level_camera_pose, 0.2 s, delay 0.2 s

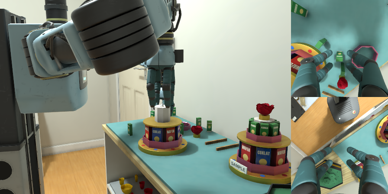R 39 120 625, 0 100 0, 22 0 98, 35, tips 19 -26 131, 19 25 131, -19 26 131, -19 -26 131. L 84 297 1164, 0 100 0, 53 0 85, 34, tips 18 25 131, 19 -25 131, -19 -25 131, -19 25 131. Base. Camera 398, 0 18 98, 100 2 0
R510530406500600500522500598035t500500500i500500500m500500500r500500500 L521574541500600500553500585034t500500500i500500500m500500500r500500500 B500500500

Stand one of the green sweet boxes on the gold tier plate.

Rt500501500r500501500 L521581541500600500555500584034
